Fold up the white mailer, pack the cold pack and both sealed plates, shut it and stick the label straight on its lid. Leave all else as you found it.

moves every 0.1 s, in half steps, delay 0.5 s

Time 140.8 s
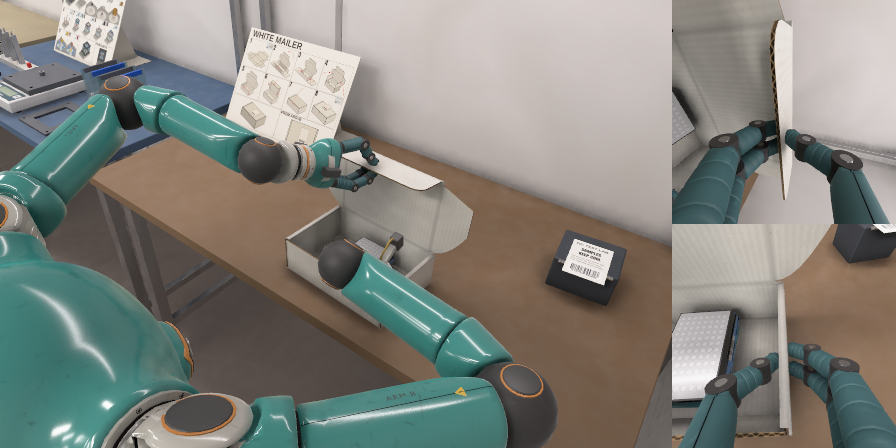C538 R527668420547571553575500434004t500489645i512510646m488510646e545624330 L514623453579536550531407520000t500508643i512493644m488495646e404595462

Rt500498500i500502500m500502500 Lt500516502i500487502m500484501
Rt500497500i500503500m500503500 Lt500512502i500489502
Rt500496500i500504500m500504500 Lt500504501m500494500
Rt500488500i500512500m500512500
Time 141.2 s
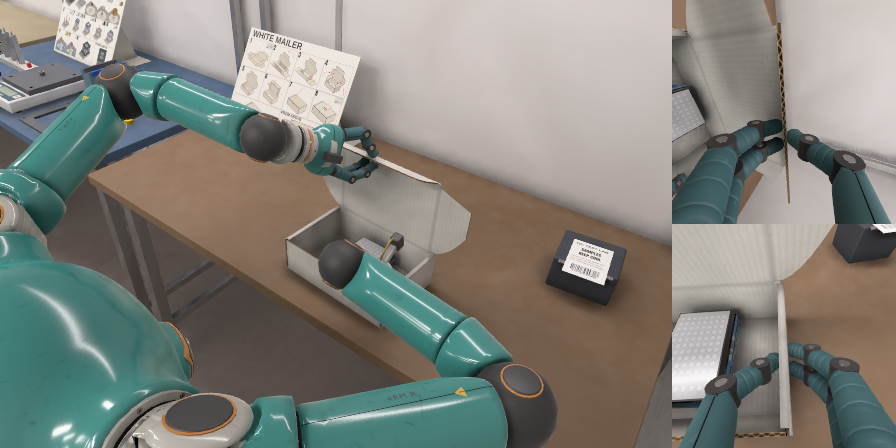C538 R527668420547571553575500434004t500489645i512510646m488510646e545624330 L513619452573546550538411526003t500511643i512490644m488492646e405590460

Rm500512500 Li500498500
Rt500491500i500509500m500509500
hold
hold
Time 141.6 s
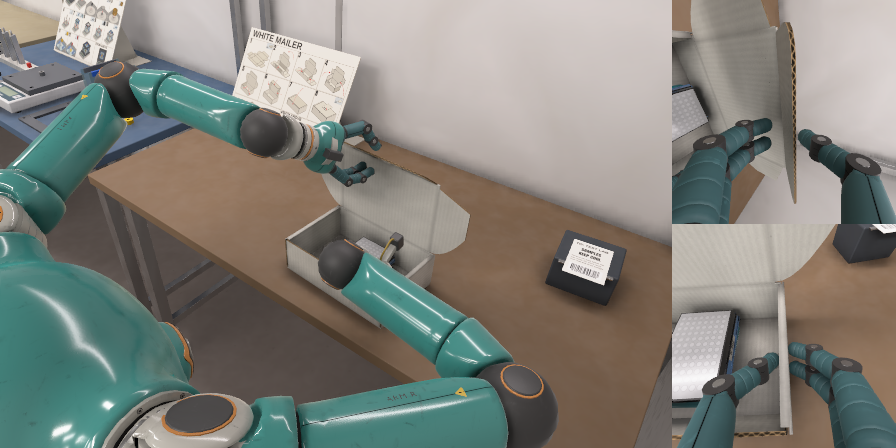C538 R527668420547571553575500434010t500486645i512513646m488513646e545624330 L513619452573547550539412526032t500526645i512477646m488476647e405590460

hold
L494496496t500502500i500499500m500498500
L470476477
L445460457501502502500i500499500
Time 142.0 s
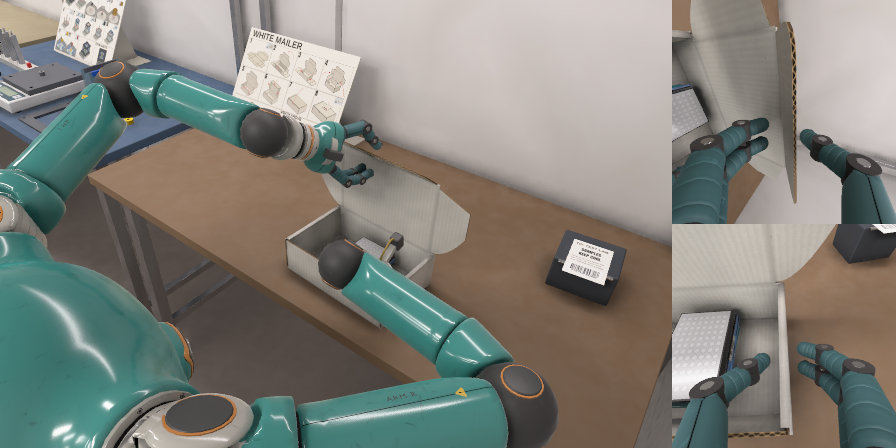C538 R527668420547571553575500434033t500475645i512524647m488524647e545624330 L513619452573547550538412526034t500526645i512475646m488475647e405590460

L442472469509510505500
L449494495519518507500
L459512516524524509500
R499494498t500499500i500502500m500502500 L463518526525526511500e433504513
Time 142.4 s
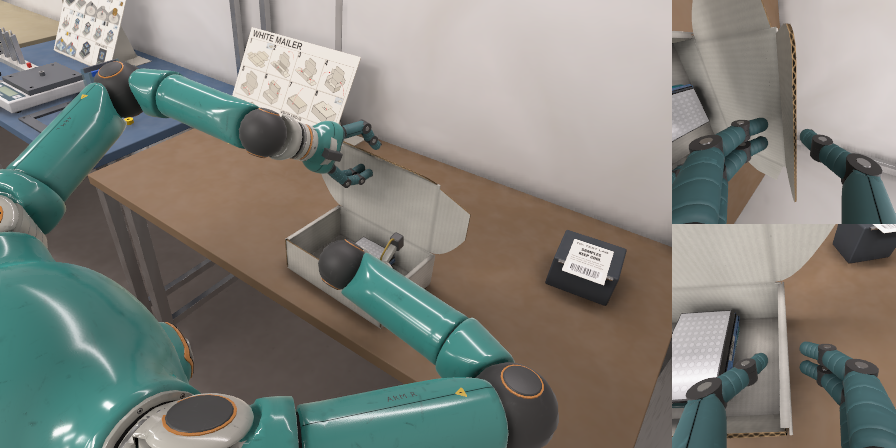C538 R527668420547571553575500434034t500474645i512525647m488525647e545624329 L510617450573547550538412526036t500527645i512474646m488474647e403588460

R490458483 L464522527525526511500e426502512
R481422467500498500500t500499500i500501500 L463522526525526511500e428510511
R491422467504488498500 L461522526525528511500e426514507
R511444471507476497500 L461524531525528511500e425516503
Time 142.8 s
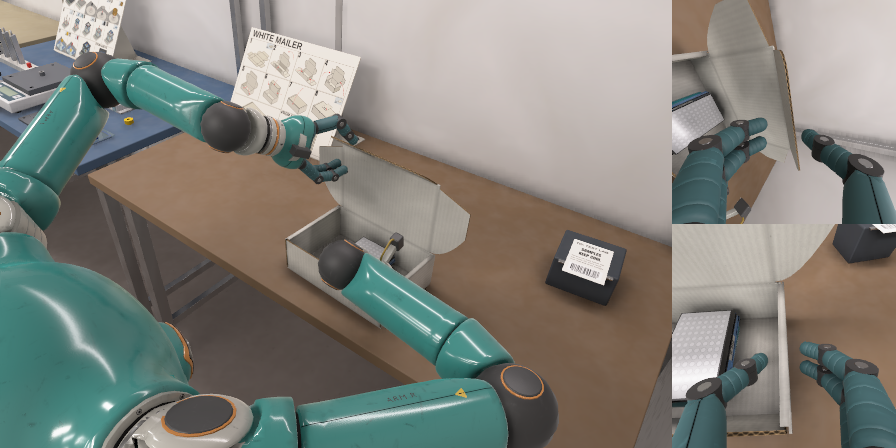C538 R527668420547571553575500434034t500474645i512525647m488525647e545624329 L499614447577544546545411511037t500528645i512474647m488473647e392587462

R526456475511468495500 L463524530525526511500e429514499
R533456476512464492500 L464520527526526508500e433506493
R536462477510462493500 L464522527524526509500
R536462483511462495500 L465522529525526511500
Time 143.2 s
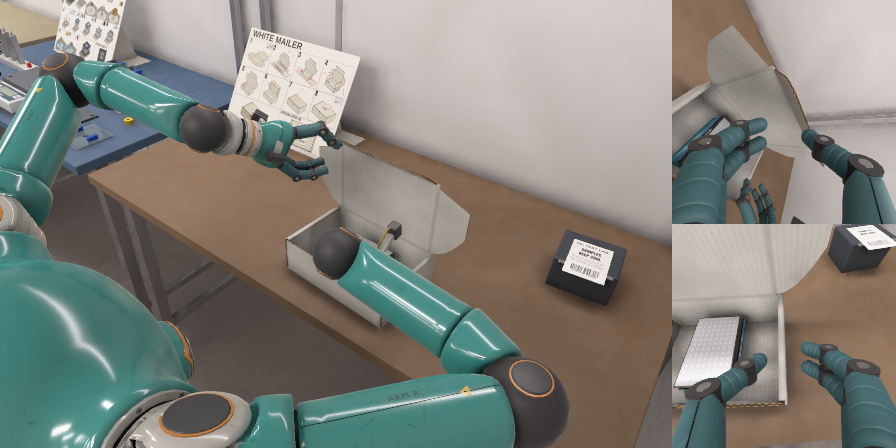C538 R525655415545570556577500437037t500473645i512527647m488527647e546616324 L491618453582543538551415485037t500528645i512474647m488473647e376588464

R543466494512462497500 L469522534525528511500
R550468504510462498500 L474518534524528509500
R555472515510464498500 L482514532525524506500
R556476521511466500500 L489510529524522504500
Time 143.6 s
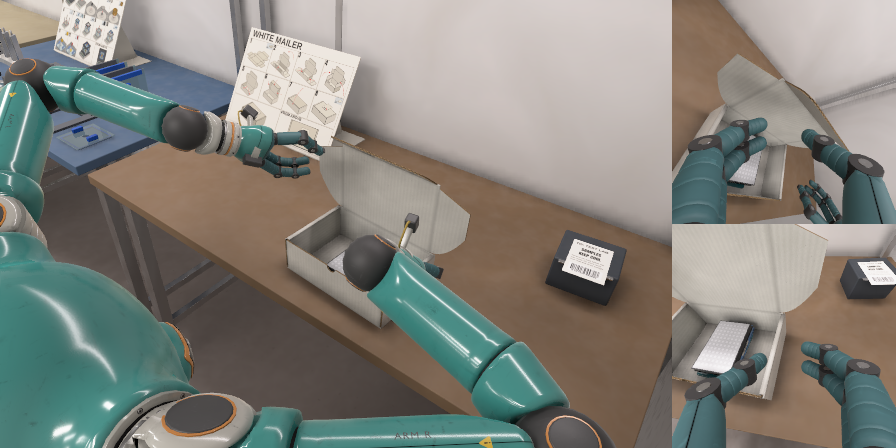C538 R531646410532563571591500459037t500473645i512527647m488527647e547609302 L483623459586542530551424459037t500528645i512474647m488473647e361590463

R555478525509468500500 L495510528524522504500
R554476526509468500500 L497508528522522505500
R548480524508470499500 L499506527521522503500
R542482520508474499500 L500504524519520502500e506482495
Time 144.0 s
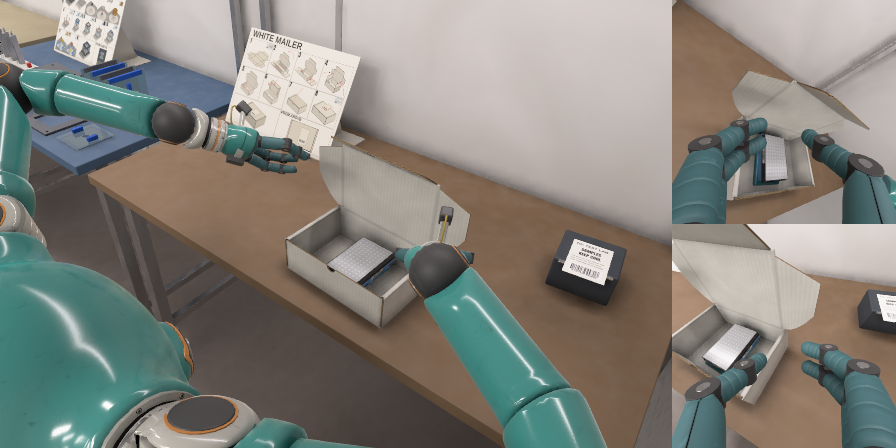C538 R541638411512557582599501485037t500473645i512527647m488527647e543604289 L478627465588543520545437437037t500528645i512474647m488473647e352591461

R537484518508476499500 L501504522516518501500e509480496
R534484517506476499500 L504502523518516501500e509492500
R523490512504484500500 L503504525519516502500e503516507
L501506526520518504500e501536513
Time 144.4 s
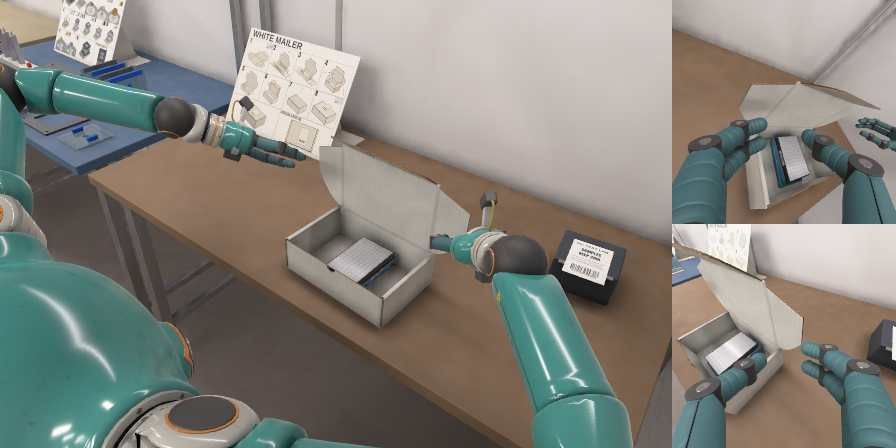C538 R553633416493551586600501508037t500473645i512527647m488527647e545607292 L477629471590543513535450421037t500528645i512474647m488473647e350590460

L499504527521520503500e500542513
L501502530523522503500
L504504533527526501500
L505504535528528503500
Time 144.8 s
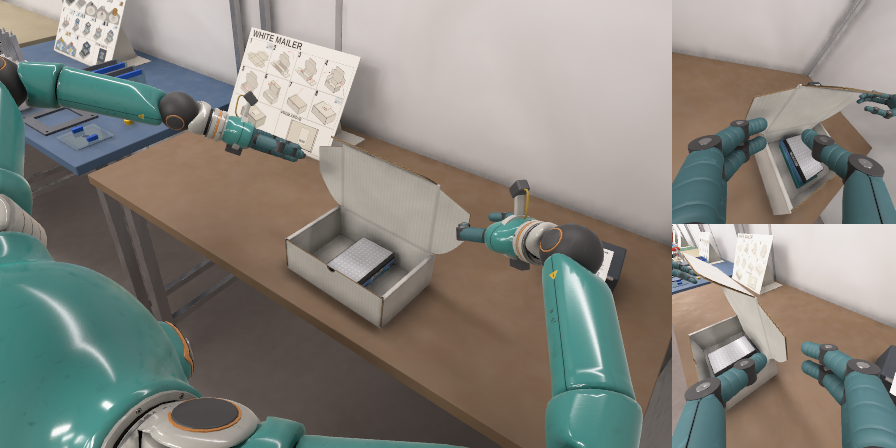C538 R559630420479547586597501523037t500473645i512527647m488527647e547614300 L478630476590543507525461411037t500528645i512474647m488473647e352589460

L504506538528528503500
L504504538528526503500
L502506534528524503500
L503502521518516501500
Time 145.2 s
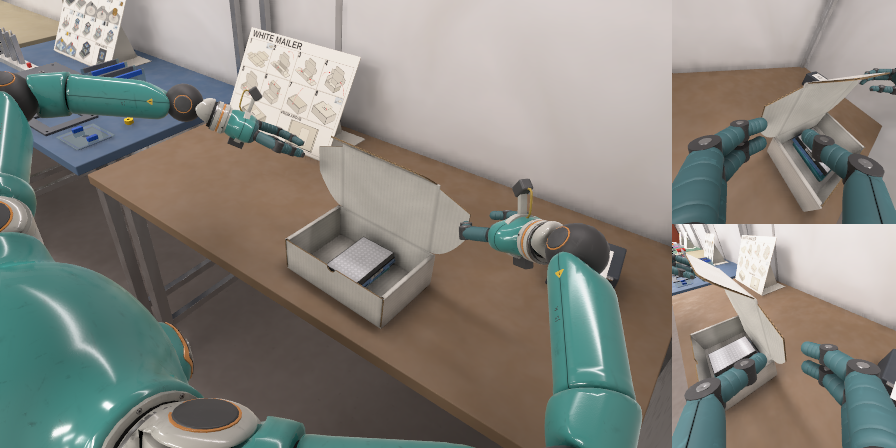C538 R559630420479547586597500523037t500473645i512527647m488527647e547614300 L478630483590544499510477403037t500528645i512474647m488473647e353597463

hold
hold
hold
R492512517t500501500i500499500m500499500 L517510494i500501500m500501500
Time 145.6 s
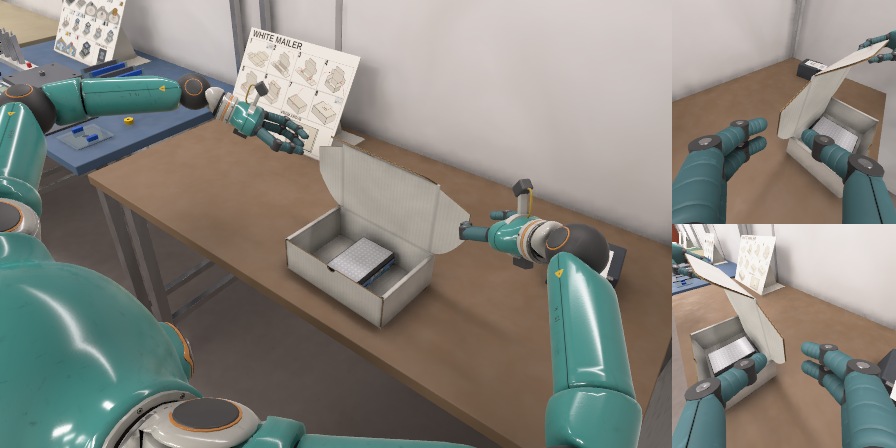C538 R559630420480547586597500523037t500473645i512527647m488527647e547614300 L479631490588547491491497400037t500528645i512474647m488473647e358603465

R485524531t500507499i500495499m500495499 L535520486t500495499i500504499m500504499
R480530538500502500500t500502500i500498500m500499500 L545524482500502500500t500497500i500503500m500503500
R479526536t500507498i500494499m500494499 L543522483500502500500t500497499m500503499
R476524535t500500501i500499500m500498500 L539522480t500491498i500507499m500507499
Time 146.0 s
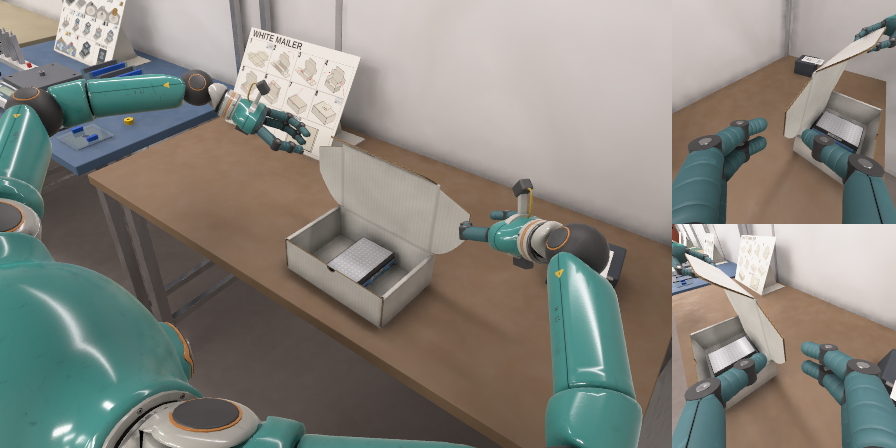C538 R559630420480547586597500523037t500473645i512527647m488527647e547614300 L479631491588547490488500401037t500528645i512474647m488473647e359604466

R477522532t500504499i500497499m500497499 L535522480t500499500i500501500m500501500
R488514521t500498501i500501501m500500501 L522514486t500494499i500505499m500505499
R494506507 Lt500503502i500498501m500498501
hold
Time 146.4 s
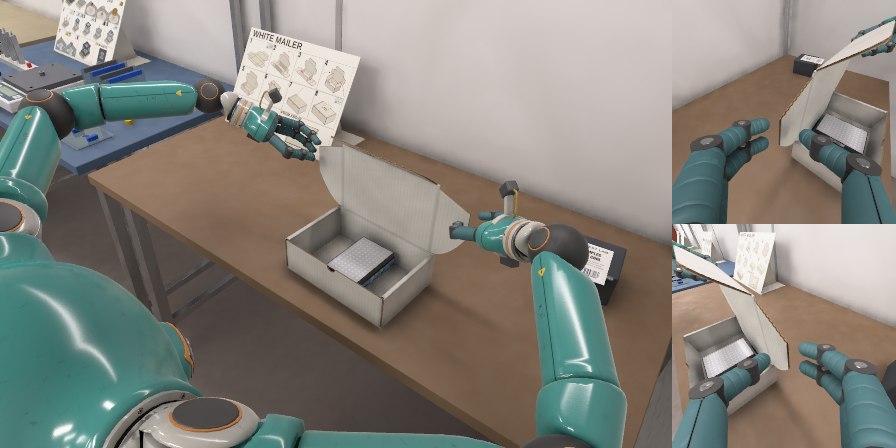C538 R555636427480547586597500522030t500477645i512523646m488524646e547616305 L487636488588547489488500401031t500525645i512477646m488476646e365606468

Rt500503500i500496500m500496500 Lt500499501i500502501m500502501
Rt500505500i500494500m500494500 Lt500496500i500505500m500504500
L501502502t500495500m500505500
Rt500504500i500494500m500494500 Lt500496500i500505500m500505500
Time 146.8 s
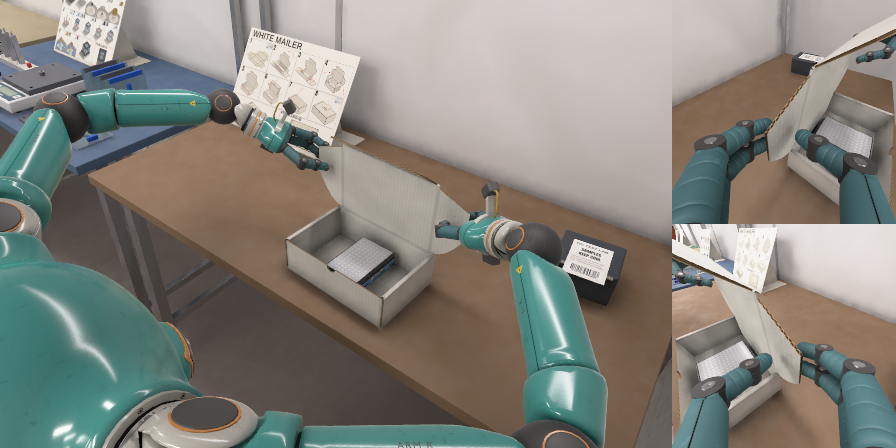C538 R552639432480547586597500522028t500478645i512523647m488522647e548618309 L492639485588547489488500401023t500520644i512480646m488480646e369607468

Rt500504501i500494500m500499500 Lt500496500i500505500m500505500
Rt500504500i500494499 Lt500495500i500505500m500505500
Rt500505500i500494499 Li500505500m500505500
Rt500506500i500495500 Lt500496500i500505500m500501500
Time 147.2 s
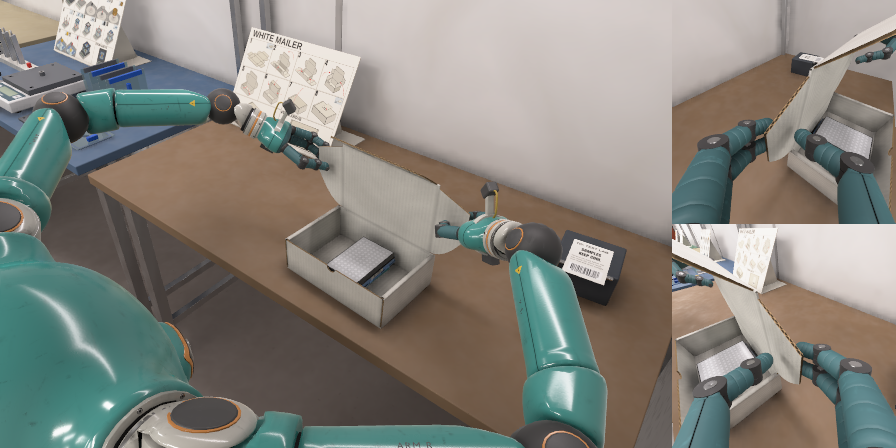C538 R552639431480547586597500522021t500481645i512518647m488519647e548618308 L492639485588547489488500401019t500518645i512483647m488482646e369607468

Rt500505500i500496500 Lt500495500i500505500m500499500
Rt500505500i500496500 Li500505500
Rt500505500i500495500 Lt500499500i500503500m500501500
Rt500502499i500499499m500497499 Lt500496498i500504498m500507498
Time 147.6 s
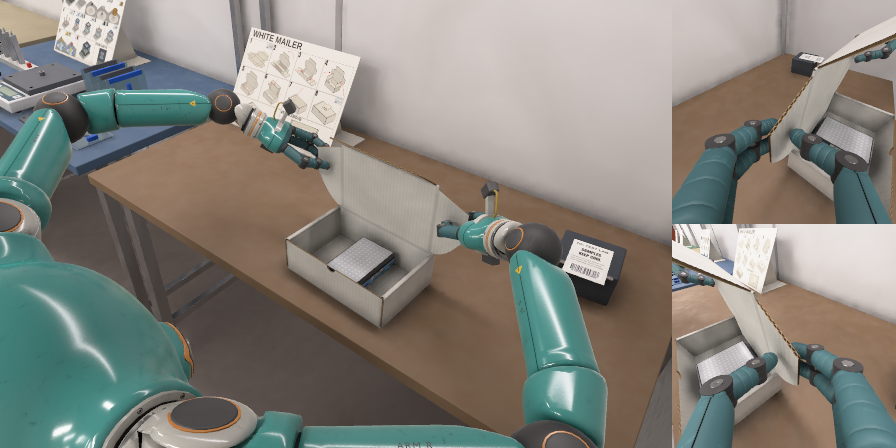C538 R552639431480547586597500522012t500486646i512512646m488517647e548618308 L492639485588547489488500401009t500513645i512488647m488486647e369607468

Rt500506496i500495497m500493497 Lt500490495i500508496m500512496
Rt500512493i500490495m500488496 Lt500485492i500511494m500514494
Rt500514493i500488495m500488496 Lt500486493i500509495
Ri500489495 Lt500486493i500510495m500512495e498510501
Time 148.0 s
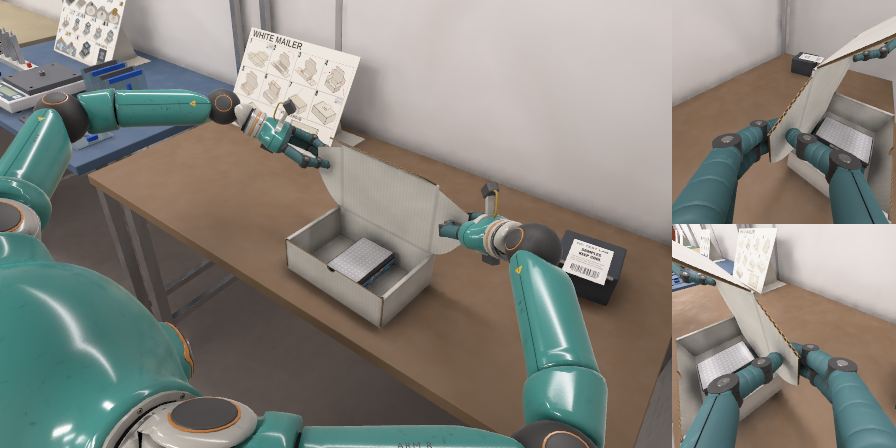C538 R552639431480547586597500522005t500491646i512508647m488518647e548618308 L492639485588547489488500401004t500510646i512493647m488485647e369607468

R502498499i500489495 Li500509496e499522503
Le499528503
Le501532502
Le501534502
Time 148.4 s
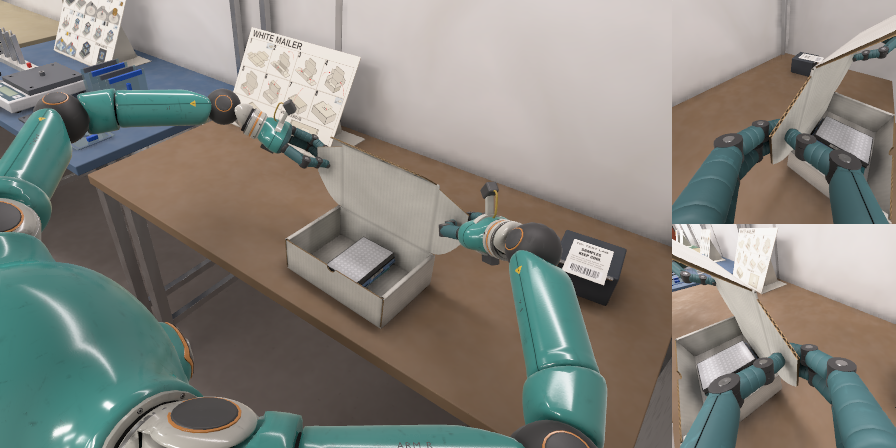C538 R552639431480547586597500522000t500493644i512507646m488514646e548618308 L492639485588547489487500401000t500509644i512495645m488489646e369607468

Le501536502
L500502500e503538501
L500500500e502534499
R502502499 L500502500e502524499
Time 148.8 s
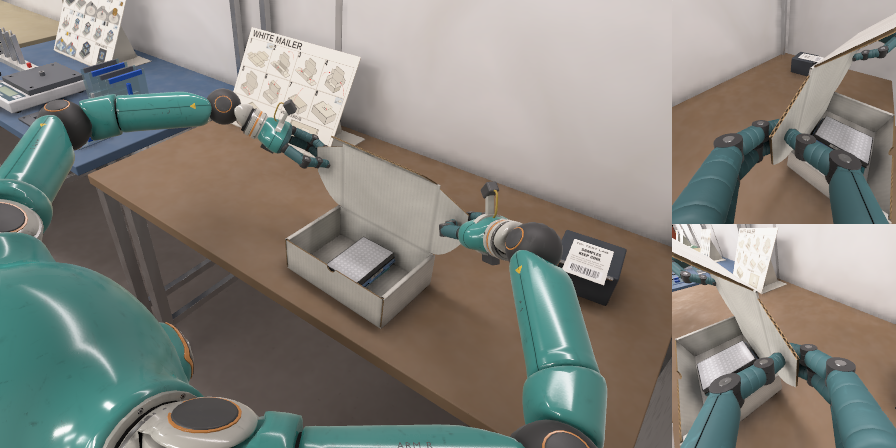C538 R552639432480547586597500523000t500493644i512507646m488514646e547618309 L492639485588547489487500401000t500509644i512495646m488489646e369613469

R497504497500504500500 L496504495501498502500e497512499
R486504489500510500500 L491504484501490502500e481494498
R475506485500516500500 L488506475500482500500e468476497
R470506487498522501500 L490506467500478500500
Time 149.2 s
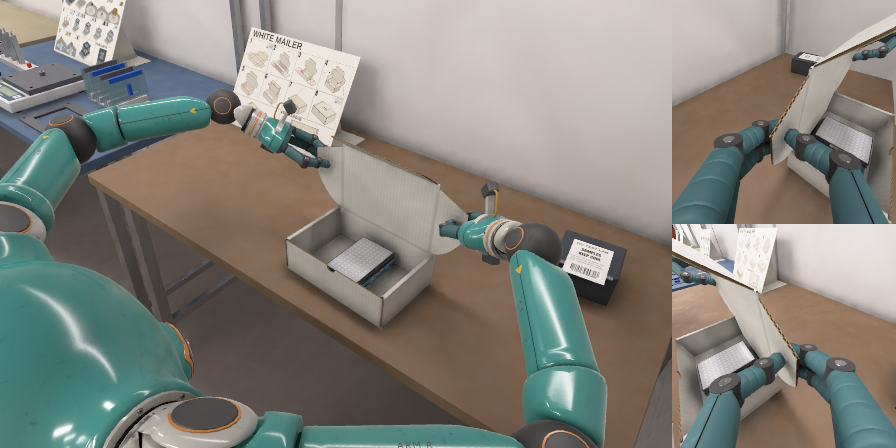C538 R552639432480547586597500523000t500493644i512507646m488513646e548618309 L492639485588547489487500401000t500509644i512495646m488489646e369621469

R465506492498524501500 L495506465498476501500
R462506498498526501500e498480490 L500504462498476501500
R460504503500526500500e501506502 L506504460498474501500
R460504509500530500500t500509496i500486494m500489496e504518518 L512504459500470500500t500490495i500512495m500513495
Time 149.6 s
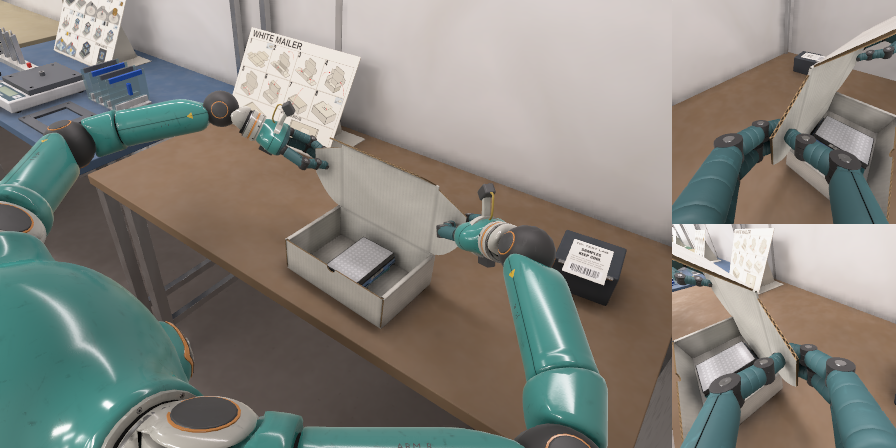C538 R550639430486547587599500516000t500494644i512506646m488514646e547615305 L491639483588547496495501400000t500508644i512495646m488489646e366620468

R460504514500534500500 L517504459499466498500
R461504520500536500500i500484493m500492497 L520504462499464498500i500515493m500509496
R462504524501536502500 L524504465499464498500m500507497
R465506525501532502500t500511494i500484493m500496498 L526506466500468500500
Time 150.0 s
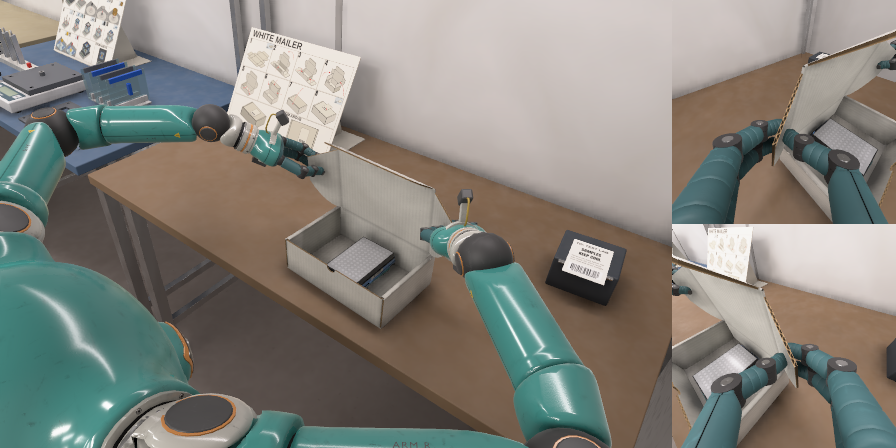C538 R544640427503548588600500497000t500496643i512509646m488514646e547610302 L489640476587548512514500401000t500506643i512493646m488489646e363614468

R471506522500526500500i500485494m500497499 L525506469500476500500t500488494i500514494m500505498
R481506517 L519506478498488501500
Lm500504499
hold
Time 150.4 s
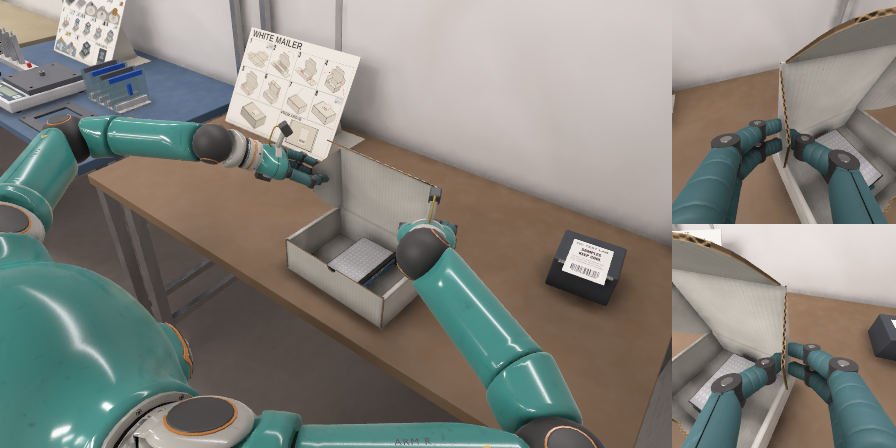C538 R537640430526547584596500470000t500495644i512510647m488510645e548616311 L492640470581547535540500408000t500507644i512491646m488493645e372620469

R494506505498498501500i500482493m500499500
hold
hold
hold
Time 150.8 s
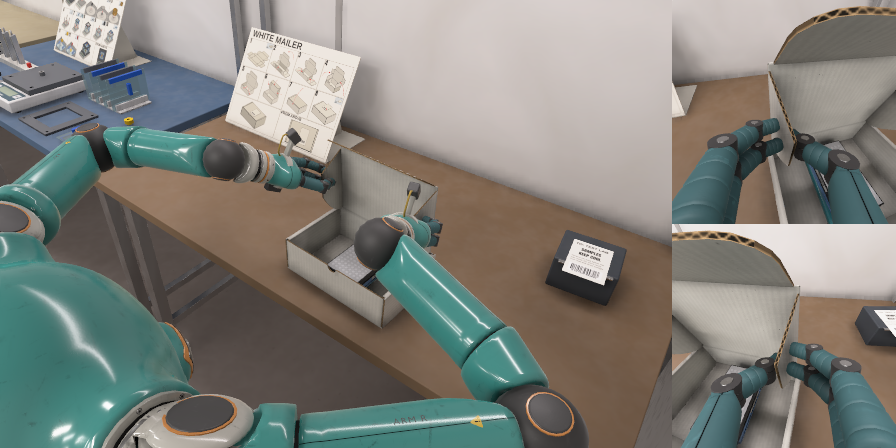C538 R534640432537546581591500458000t500494644i512512647m488509645e547619319 L494640467576546545551500414000t500507644i512488647m488493645e381623469

R484514494 L497514479501504502500
R473524484497494499500 L486524469
R470532478 L482532466
R473536479498492501500 L483536468497508503500e484508499
R476540482498490501500 L483540473497510503500e479508498
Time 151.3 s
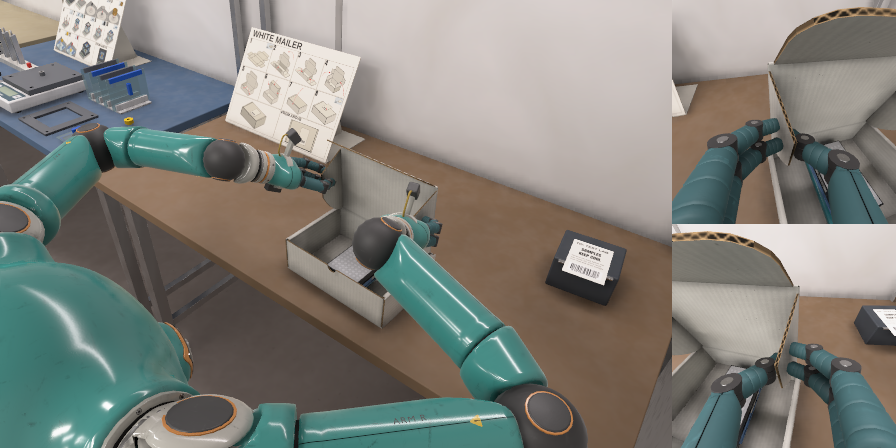C538 R534640432537547580591501458000t500494644i512512647m488510645e547619319 L494640467576546545551500414000t500507644i512488647m488493645e381623469

R479542483498490501500 L485542476499512503500e478512499
R484546483496490502500 L486546478499512503500
R487540486496490502500 L488540483499510503500i500520492m500503499
R493526494 L495526489
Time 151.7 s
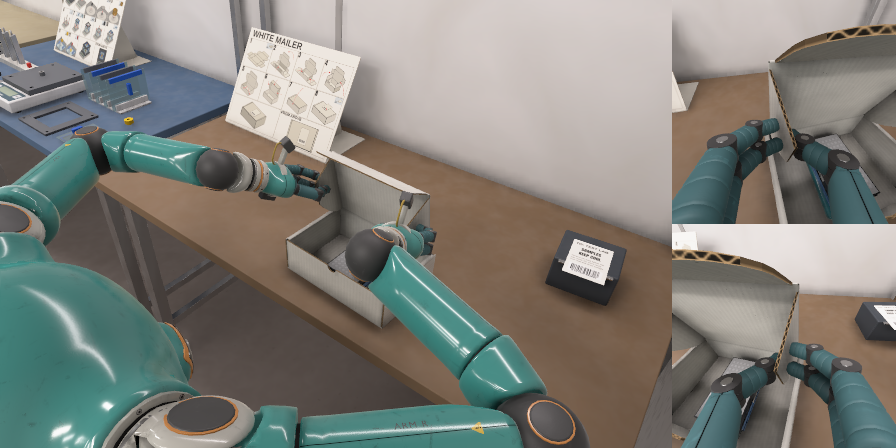C538 R530644427536546581591500459000t500494645i512513647m488510645e547621316 L490644462576546546551500414000t500507644i512488647m488493645e378625469

R494514501498494501500
hold
L505506496i500518493
Lt500491496i500514495m500503499
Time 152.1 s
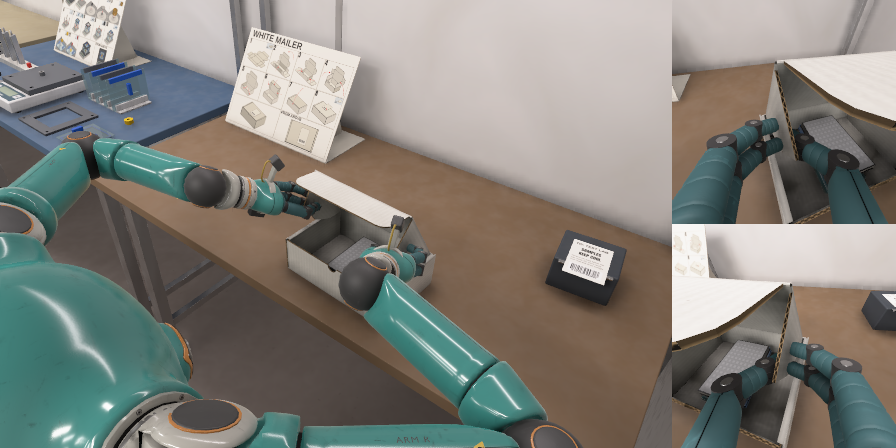C538 R526651423532546583593500464000t500494644i512512646m488510645e547624310 L486652459579546542547500412000t500507644i512488647m488492645e372629468

Lt500497499i500505499m500501500
Ri500481493m500499500 Lt500501500i500499500m500499500
Lt500502500i500498500m500498500
Lt500503500i500497500m500496500
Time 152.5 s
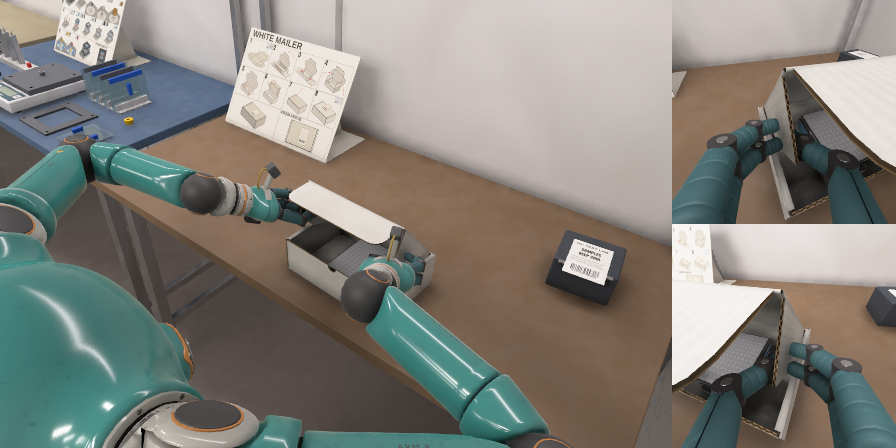C538 R526653422531546583594500466000t500494644i512512646m488510645e547625309 L485653458579546541546500411000t500507644i512488646m488492646e372629468

Ri500479491 Lt500504500i500497500m500495500
R497504503i500480492 Lt500510500i500493499m500491500
Lt500509500i500493499
Lt500507500m500494500
Li500497500m500496501
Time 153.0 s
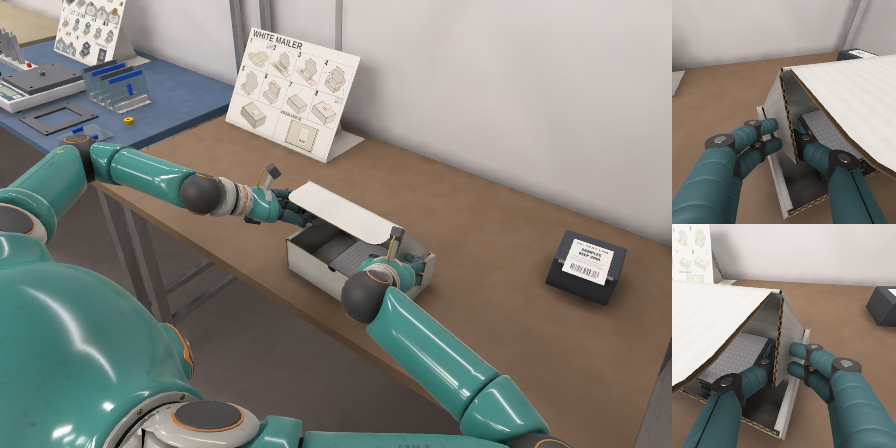C538 R526653422530546583594500466000t500494644i512512646m488510646e547625309 L485654458579546540545500411004t500509645i512485647m488491646e372629468

L499502498
L485504487t500501501i500501500m500498501
L471506474
L465506467i500502500m500501500
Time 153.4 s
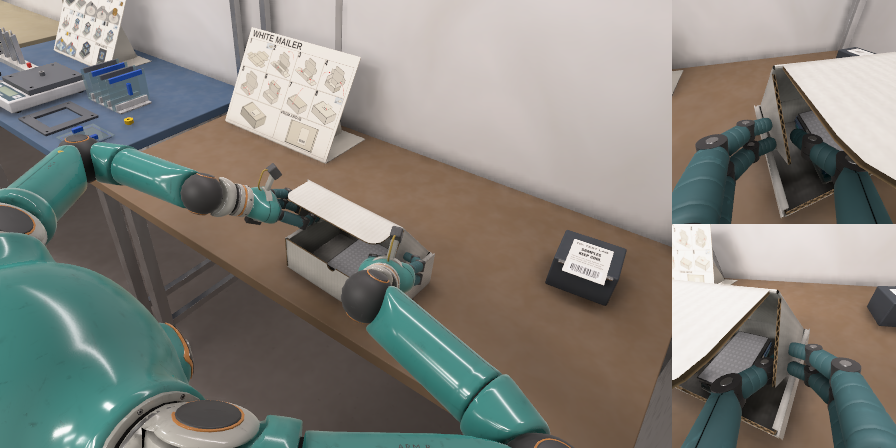C538 R526653422530546583594500466000t500494645i512511646m488510645e547625309 L485654457579547540545500411021t500518645i512477646m488482646e372629468

L463506473501504502500t500506500i500497500m500496500
L460498494497514508500t500513500i500489500m500489500
L453488517495524513500i500490500
Ri500480491 L449482528496532515500i500494500
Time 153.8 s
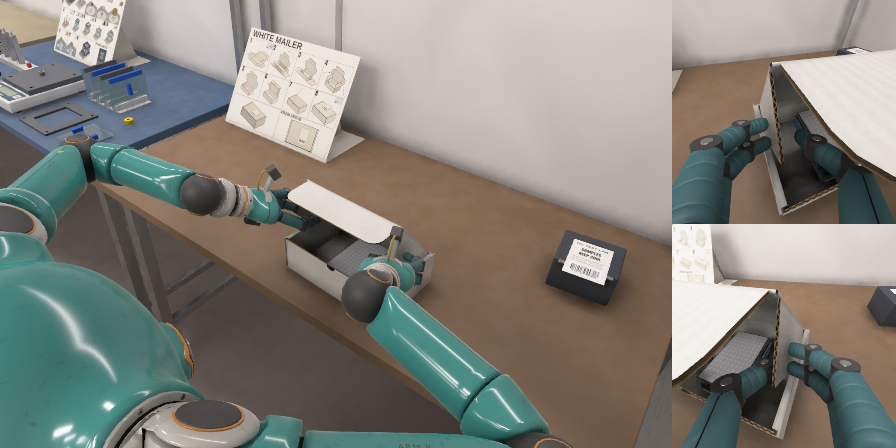C538 R526653422530546584594501466000t500494645i512511646m488510645e547625310 L483654455579547539545500411026t500521645i512476646m488479647e370629468

L452480529494532516500i500499500
L460476527494530516500
L469470523492524512500
L479470516486504504500e474458481
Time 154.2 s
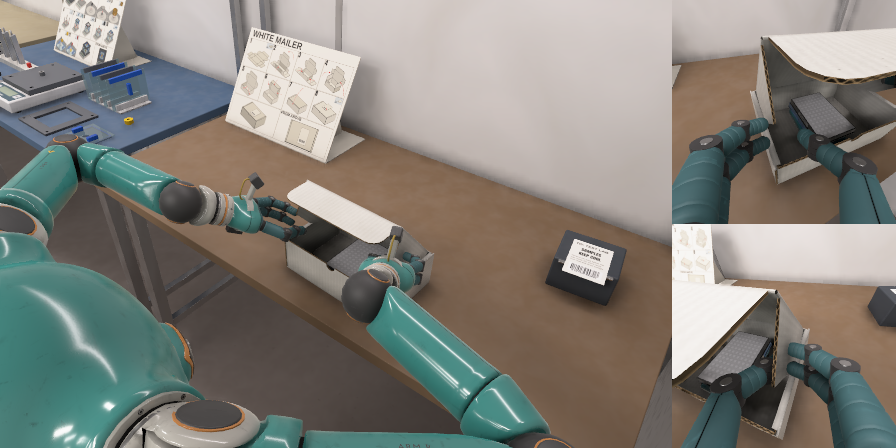C538 R526653422530546584594501466000t500494645i512511646m488510645e547625310 L475655452580550533538501408040t500529646i512471647m488473647e359623467

L489474509480484500500
L498472505478474499500
L503472503478472499500
L505468502477472497500
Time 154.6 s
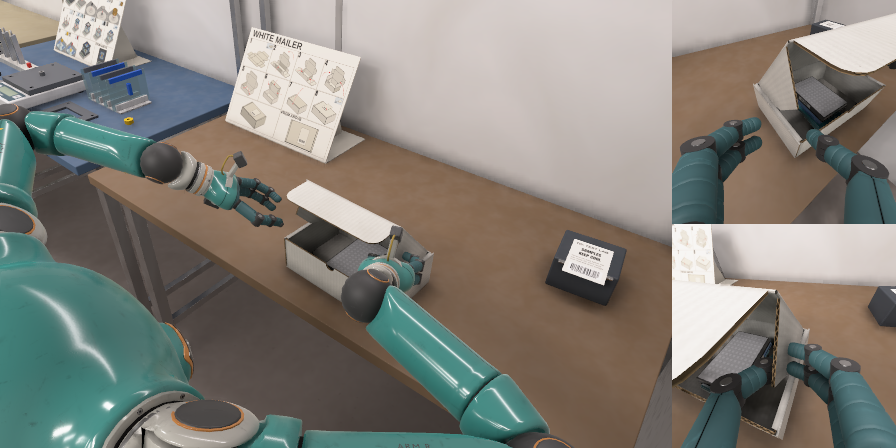C538 R526653422530546584594501466000t500493645i512511646m488510645e547625310 L465650457579560514517500401049t500534646i512467647m488468647e344606461

Rm500501500 L505468502477472497500
L505466502479472498500
L505466502479472498500
Rt500512494m500493496 L505466502477474497500
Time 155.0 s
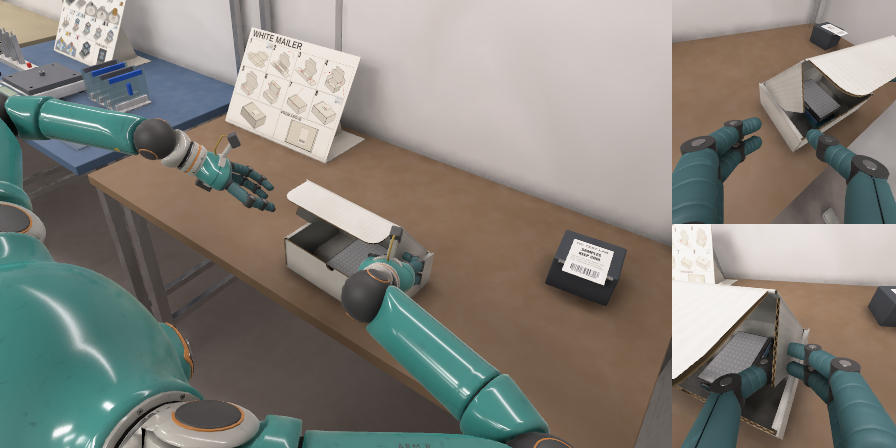C538 R526653422530546584594501466000t500493645i512511646m488510645e547625310 L463644459577562514528486405049t500534646i512468647m488468647e344603460

L505468502477472497500
L508468503479472497500
Rm500496499 L506468504479472498500
L505466502478474499500
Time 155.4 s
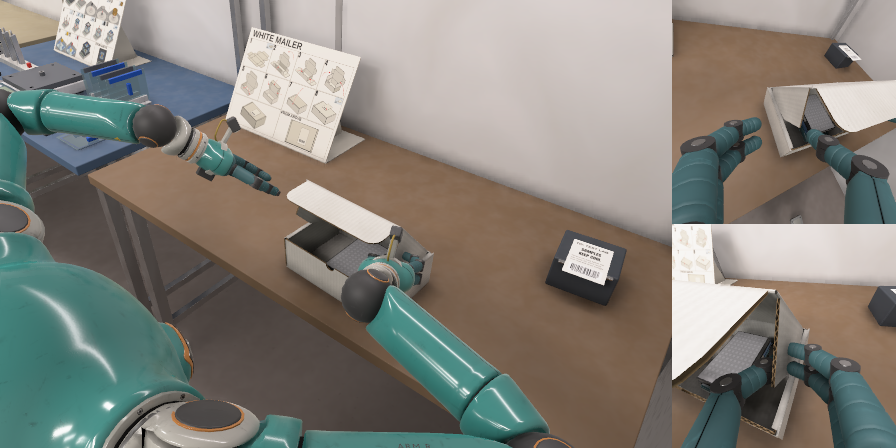C538 R526653422530546584594501466000t500493645i512511646m488510645e547625310 L464637459575564519546471416049t500534646i512468647m488468647e347602462

L505466502477474497500e526486504
L506466504479472497500e521484503
L509468500479472497500
L521480488480472494500
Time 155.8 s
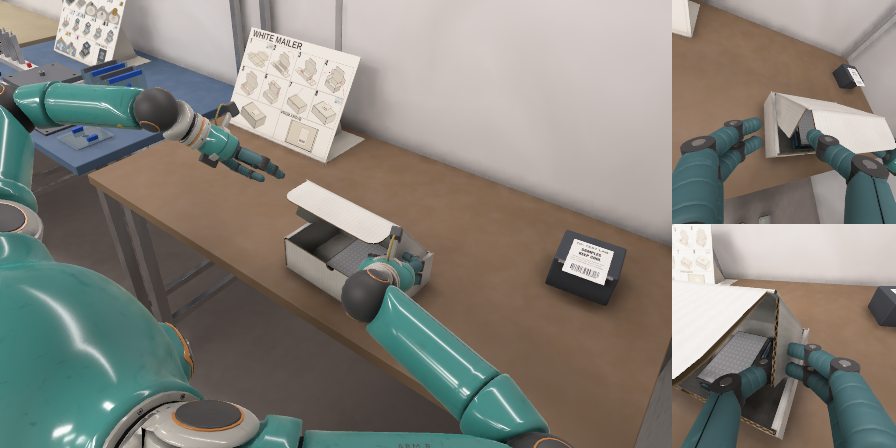C538 R526653422530546584594501466000t500493645i512510646m488508643e547625310 L466629460572566524561457434049t500534646i512468647m488468647e352601463

L534488478481470491500
L539494474482470490500
L540494473482470490500
L538496472482470489500
